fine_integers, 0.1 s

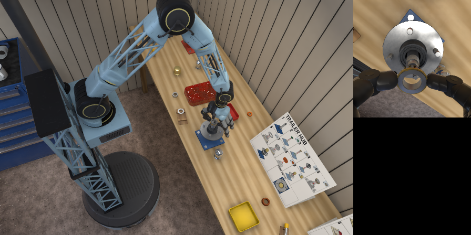R 613 -183 1037, -3 0 -100, 53 -85 -1, 38, tips 0 -32 158, 30 98 176, 0 29 160, -30 97 176. Base. Camera 73 -709 2212, 26 46 -85, 89 -45 3
61263,-18331,103740,-30121,-8679,388,3768,0,-3158,15780,3034,9774,17552,0,2940,15974,-3034,9729,17571,0,0,0

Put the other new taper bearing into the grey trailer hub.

61825,-17943,101926,-30175,-8687,395,2280,0,-2443,15520,3034,9805,17543,0,1828,15532,-3034,9758,17562,24,0,0
